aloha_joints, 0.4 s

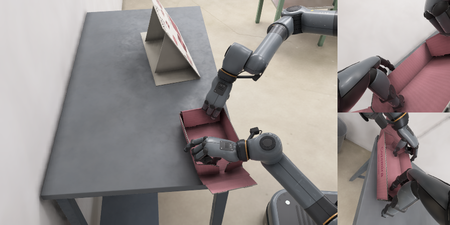R joints 49 57 -54 116 60 -62 -7, 568 -98 47, 20 -22 -96, 38 91 -13, 37, tips 18 1 125, 25 65 126, 6 44 75, -13 40 67. L joints 21 39 -49 109 -28 -56 76, 617 100 42, 59 -1 -81, -81 3 -59, 46, tips 17 -3 121, 27 -88 125, 6 -44 75, -13 -40 67. Torso joints 630. Base. Camera 631 671 845, 9 -69 -72, -100 -9 -3
[0.366, 0.682, -0.859, 1.903, -0.483, -0.978, 1.334, 0.48, 0.017, -0.003, 0.121, 0.027, -0.088, 0.125, 0.006, -0.044, 0.075, -0.013, -0.040, 0.067, 0.850, 0.996, -0.950, 2.024, 1.054, -1.076, -0.122, 0.39, 0.018, 0.001, 0.125, 0.025, 0.065, 0.126, 0.006, 0.044, 0.075, -0.013, 0.040, 0.067, 0.630, 0.000, 0.000, 0.000]

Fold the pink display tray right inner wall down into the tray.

[0.362, 0.682, -0.863, 1.888, -0.492, -0.968, 1.341, 0.61, 0.014, 0.009, 0.119, 0.027, -0.087, 0.125, 0.006, -0.044, 0.075, -0.013, -0.041, 0.067, 0.978, 0.934, -0.965, 1.831, 1.405, -1.112, -0.834, 0.38, 0.018, 0.001, 0.125, 0.025, 0.064, 0.125, 0.006, 0.044, 0.075, -0.013, 0.040, 0.067, 0.629, 0.000, 0.000, 0.000]
